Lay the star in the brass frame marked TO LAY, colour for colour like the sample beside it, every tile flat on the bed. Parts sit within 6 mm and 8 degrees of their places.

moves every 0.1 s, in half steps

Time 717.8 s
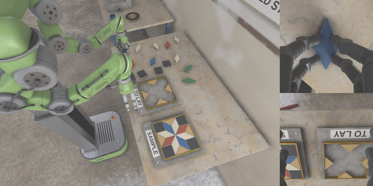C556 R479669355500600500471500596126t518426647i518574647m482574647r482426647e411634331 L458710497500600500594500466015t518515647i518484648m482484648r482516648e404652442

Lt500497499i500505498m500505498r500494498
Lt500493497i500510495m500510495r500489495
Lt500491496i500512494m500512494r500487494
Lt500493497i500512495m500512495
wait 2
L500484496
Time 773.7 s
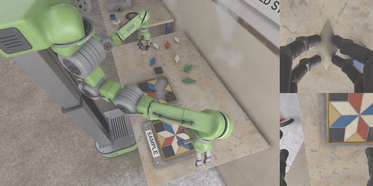C556 R552669291499600500471500596126t518426647i518574647m482574647r482426647e486626326 L503699486499600500596501471015t518515646i518484646m482484646r482517647e437651448

L551500403498496500500
L547500401498494498500
L541498400
L537498398500496498500
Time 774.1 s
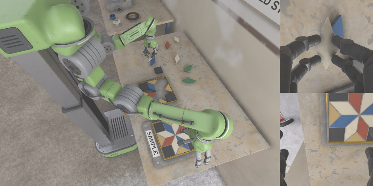C556 R552669291499600500471500596126t518426647i518574647m482574647r482426647e486626326 L513699465500600500597501474015t518515646i518484646m482484646r482517647e440652444

L533498396500494500500
L531498396
L525500394498496500500
L519500392498496498500
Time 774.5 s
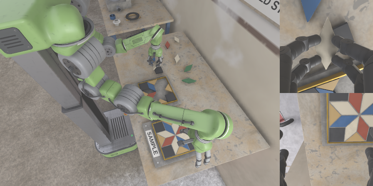C556 R552669291499600500471500596126t518426647i518574647m482574647r482426647e486626326 L520699442499600501597501477015t518515646i518484646m482484646r482517647e444653440

L515500392498494498500
L511498392
L507498392498496500500
L501498392498494500500
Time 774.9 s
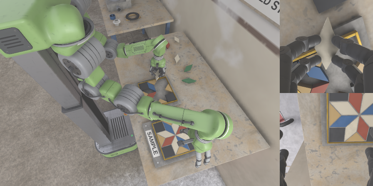C556 R552669291499600500471500596126t518426647i518574647m482574647r482426647e486626326 L523699418499600501598501481015t518515646i518484646m482484646r482517647e449653434

L497498392498494498500
L493498392498494498500
L489498392498494500500
L485498394498494500500
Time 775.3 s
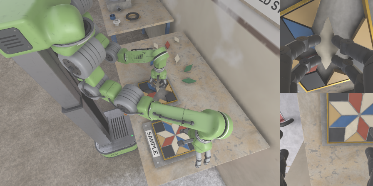C556 R552669291499600500471500596126t518426647i518574647m482574647r482426647e486626326 L522699394500600501599501485015t518515646i518484646m482484646r482517647e452653426

L481502402
L479506416498496500500
L483510440496496500500
L490514466498496500500
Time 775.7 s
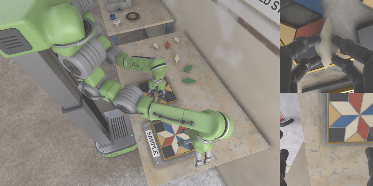C556 R552669291499600500471500596126t518426647i518574647m482574647r482426647e486626326 L518701378499600500599501488015t518515646i518484646m482484646r482517647e454652419

L494512486
hold
hold
L496496502498500498500
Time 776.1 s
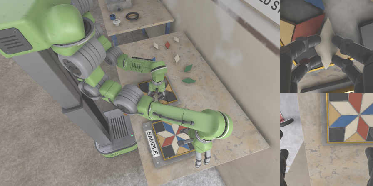C556 R552669291499600500471500596126t518426647i518574647m482574647r482426647e486626326 L518702377500600500599501489015t518515646i518484646m482484646r482517647e455653418

hold
hold
L500500502
L500502502
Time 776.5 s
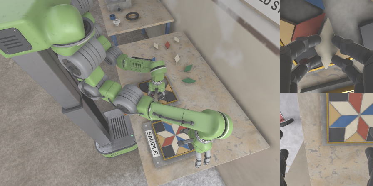C556 R552669291499600500471500596126t518426647i518574647m482574647r482426647e486626326 L518702377500600500599500489015t518515646i518484646m482484646r482517647e454653418

L500504502
L500506502
L498508502
L496510502
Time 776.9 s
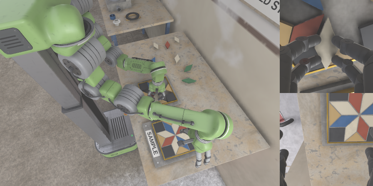C556 R552669291499600500471500596126t518426647i518574647m482574647r482426647e486626326 L518704377500600500599500489015t518515646i518484646m482484646r482517647e454653418

L496510502500496500500
L498510502500492500500
L498506502500492500500t500495498i500509497m500508497r500490496
L498502502t500500499i500503499m500503499r500496498
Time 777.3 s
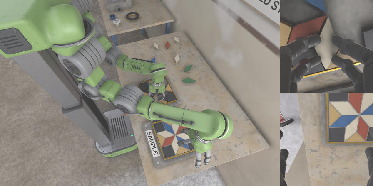C556 R552669291499600500471500596126t518426647i518574647m482574647r482426647e486626326 L518706377500600500600500494015t518515646i518484646m482484646r482517647e454654418

Lt500505500i500497500m500497500r500502499
Lt500506501i500495501m500495501r500504500
Lm500494501
Lm500496501
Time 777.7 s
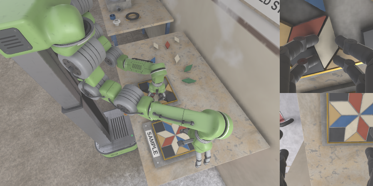C556 R552669291499600500471500596126t518426647i518574647m482574647r482426647e486626326 L518706377500600500600500494024t518520647i518480647m482480647r482520646e454654418

Li500499500m500499500
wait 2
L498486510500502500500t500503500i500497500m500497500r500503500
L498474524t500508500i500492500m500492500r500508500
L497470552500506500500
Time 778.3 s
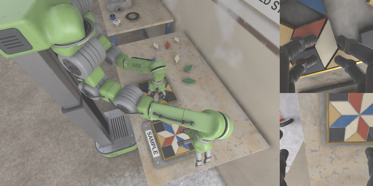C556 R552669291499600500471500596126t518426647i518574647m482574647r482426647e486626326 L518703379500600500600500493031t518524647i518477647m482477647r482523647e454654419

L497474578500508500500
L497484594500510500500
L497494602500512500500
L497498604502512500500
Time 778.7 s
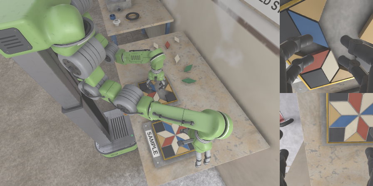C556 R552669291499600500471500596126t518426647i518574647m482574647r482426647e486626326 L518700398500600499599500485041t518528647i518472647m482472647r482528647e449655428

L497500604502512500500
L497500604502512500500
L497500604502512500500
L497498604502510500500
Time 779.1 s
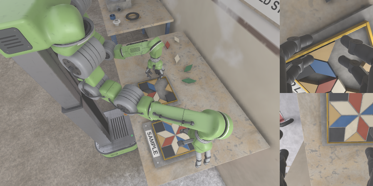C556 R552669291499600500471500596126t518426647i518574647m482574647r482426647e486626326 L518700420500600500597500477041t518528647i518472647m482472647r482528647e444655434

L497500604500510500500
L497500604500512500500
L497500604502512500500
L497500604502512500500
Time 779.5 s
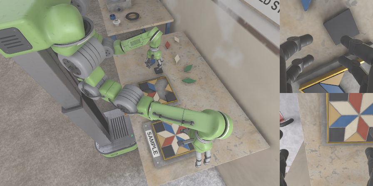C556 R552669291499600500471500596126t518426647i518574647m482574647r482426647e486626326 L517700442500600499595500469041t518528647i518472647m482472647r482528647e442654439

L497504602502512500500
L497516594502510500500
L497528582502508500500
L499532554
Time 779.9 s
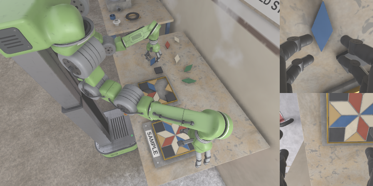C556 R552669291500600500471500596126t518426647i518574647m482574647r482426647e486626326 L516703462499600499592500461041t518528647i518472647m482472647r482528647e443654444

L498530528502502498500
L498518508
hold
L498498500
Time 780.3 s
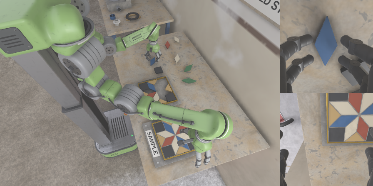C556 R552669291499600500471500596126t518426647i518574647m482574647r482426647e486626326 L517708466500600500592500460041t518528647i518472647m482472647r482528647e443655444

hold
L498502502t500497500i500503500m500503500r500497500
L498508502500502500500t500497499i500506499m500505499r500495499
L496514502500504500500t500498500i500503500m500502500r500498500
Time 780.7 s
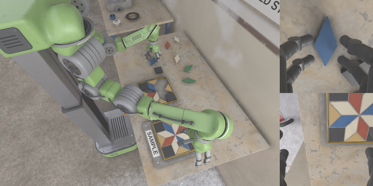C556 R552669291499600500471500596126t518426647i518574647m482574647r482426647e486626326 L517708466500600500592500460037t518526646i518474647m482474647r482526646e443655444

L496514502t500499500i500502500m500502500r500498500
L498512502t500495499i500506498m500506498r500494498
L498506500500500500500t500499500i500501500m500501500r500500501
Lt500497499i500506499m500505499r500495499
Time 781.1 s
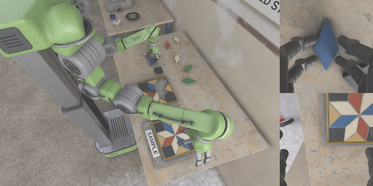C556 R552669291499600500471500596126t518426647i518574647m482574647r482426647e486626326 L516711466500600500591500459028t518523646i518479646m482478645r482522646e443656444

Lt500500501i500498501m500499501r500501501
Lt500498500i500503499m500503500r500496499
Lt500500501i500501501m500500501r500499501
Lt500494500i500507500m500506500r500494500
Lt500489501i500509501m500510501r500490501
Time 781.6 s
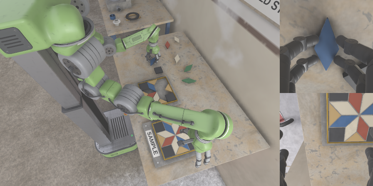C556 R552669291499600500471500596126t518426647i518574647m482574647r482426647e486626326 L516711466500600500591500459023t518520647i518481647m482481646r482519647e443656444

Lt500498499i500502499m500503499r500497499
Lt500498498i500507496m500506497r500493497
Li500507496
Lt500493498i500510497m500509497r500490497
Lt500493499i500510498m500509498r500489497
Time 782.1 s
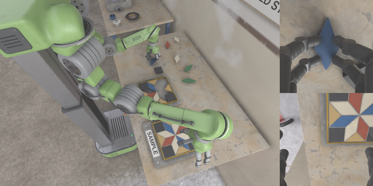C556 R552669291500600500471500596126t518426647i518574647m482574647r482426647e486626326 L516711466500600500591500459017t518516645i518484645m482484645r482517646e443656444

Lt500493499i500511497m500511497r500488497
hold
L498500500t500495498r500488496
L498488498
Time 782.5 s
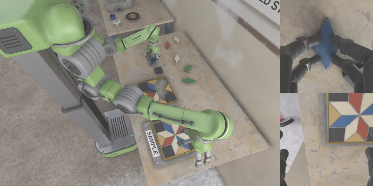C556 R552669291499600500471500596126t518426647i518574647m482574647r482426647e486626326 L516710466500600500591500459015t519515646i518484646m482484646r482517647e443656444

L500470490500496500500
L504450470500488500500
L503444444500480500500t500496498i500509497m500509497r500490496
L507458420500472500500t500497499m500507498r500491497
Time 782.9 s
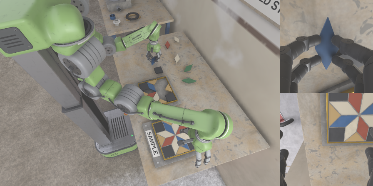C556 R552669291499600500471500596126t518426647i518574647m482574647r482426647e486626326 L518701457500600501595500469015t519515646i518484646m482485646r482517647e443654443

L511476406498464500500t500496499m500508497r500490496
L511490400498462500500t500495498i500511496m500510496r500488495
L511496398500462500500
L511500398498462500500
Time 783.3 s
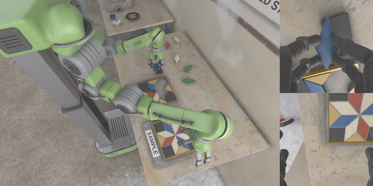C556 R552669291499600500471500596126t518426647i518574647m482574647r482426647e486626326 L521699435500600501600500497014t519515646i518485646m482485646r482517647e445654438

L511498400498462500500
L509498400498462500500
L509498398498462500500
L511498398498462500500
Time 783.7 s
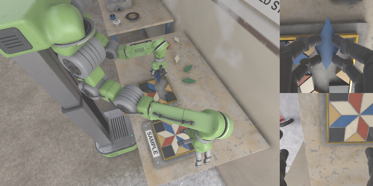C556 R552669291499600500471500596126t518426647i518574647m482574647r482426647e486626326 L524699413499600501597500525014t519515646i518485646m482485646r482517647e450655432

L511498400498462500500
L511498400498462500500
L511500400498464498500
L509504406498466498500
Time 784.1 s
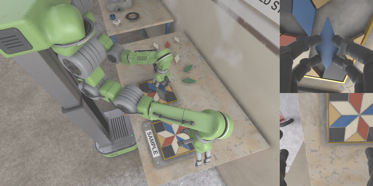C556 R552669291499600500471500596126t518426647i518574647m482574647r482426647e486626326 L527699391500600501587500550014t519515646i518485646m482485646r482517647e457653423

L507508420498470500500
L505510444498476500500
L504512466498486498500
L500508486498494498500
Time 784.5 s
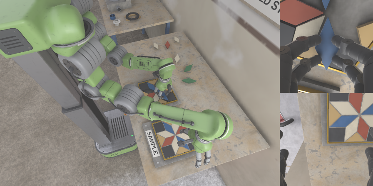C556 R552669291499600500471500596126t518426647i518574647m482574647r482426647e486626326 L528702380499600500578500562014t519515646i518485646m482485646r482517647e462652417

L498502498
Lt500496499i500509497m500508497r500489497
L498498502500500500500t500497499i500508498m500507498r500491497
hold
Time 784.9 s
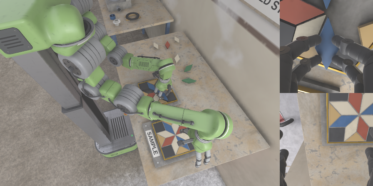C556 R552669291499600500471500596126t518426647i518574647m482574647r482426647e486626326 L528702380499600500578501563014t519515646i518485647m482485646r482517647e462652417

hold
hold
L498500502500500498500
L498502500
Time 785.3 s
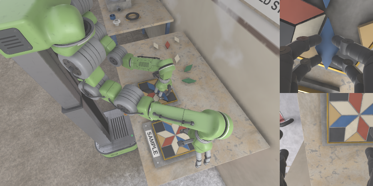C556 R552669291499600500471500596126t518426647i518574647m482574647r482426647e486626326 L528702380500600500578500562014t519515646i518485647m482485646r482517647e462652417

L498506500
L498508500
L498510502
L496510502500496500500
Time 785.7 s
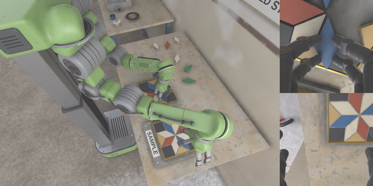C556 R552669291499600500471500596126t518426647i518574647m482574647r482426647e486626326 L528705380500600500578500563014t519515646i518485647m482485646r482517647e461653417

L496510502500492500500i500507497
L498508500t500498499i500506497m500505498r500492497
L498502500500496500500t500501500i500501499m500501499r500497499
Lt500504501i500497500m500496500r500501500
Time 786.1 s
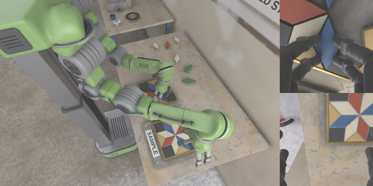C556 R552669291499600500471500596126t518426647i518574647m482574647r482426647e486626326 L528706379500600500575500566015t519515646i518485646m482485646r482517647e461653417

Lt500505500i500495500m500495500r500503499
Lt500504501m500495501
hold
Lm500499500r500501500
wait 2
